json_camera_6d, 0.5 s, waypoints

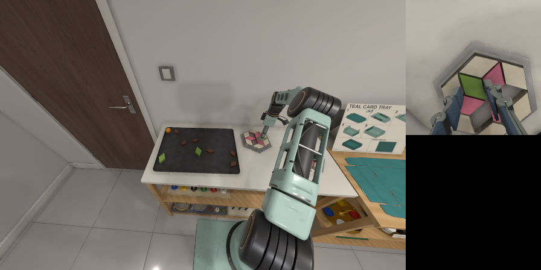R 401 3 904, 1 68 73, -50 64 -59, 39. Base. Camera 714, 0 -68 -73
{"arm": {"position": [0.401, 0.003, 0.904], "rotation": [0.867, 0.359, -0.347, -0.499, 0.636, -0.589], "gripper": 0.039}, "base": [0.000, 0.000, 0.000]}

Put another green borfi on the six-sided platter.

{"arm": {"position": [0.321, -0.003, 0.868], "rotation": [0.811, 0.428, -0.399, -0.585, 0.595, -0.551], "gripper": 0.047}, "base": [0.000, 0.000, 0.000]}
